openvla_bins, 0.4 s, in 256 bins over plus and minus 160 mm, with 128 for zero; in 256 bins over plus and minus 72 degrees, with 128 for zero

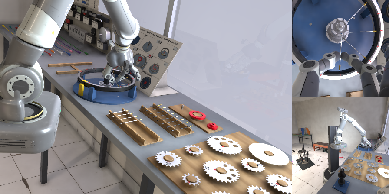R -137 -81 1368, -22 67 71, 85 -23 48, 0, tips 0 -12 176, 30 105 171, 0 10 178, -30 105 171. Base. Camera 552, 15 -91 -38

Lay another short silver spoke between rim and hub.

129 131 126 127 127 127 0 128 128 128 128 128 128 128 128 128 128 128 128 128 128 128
